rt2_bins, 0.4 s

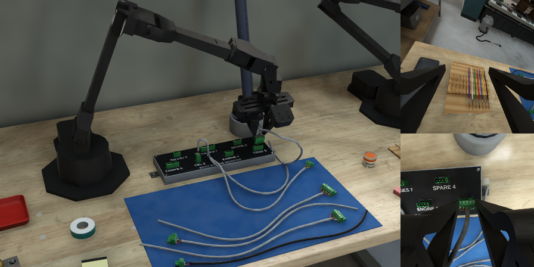R 134 -32 70, -14 3 -99, 1 100 3, 24. L 281 487 193, 81 -20 -55, -3 -95 31, 66. Camera 1178 -603 785, -80 31 -52, 36 93 1

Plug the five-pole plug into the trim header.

0 127 126 125 127 129 129 199 128 128 128 128 128 128 0
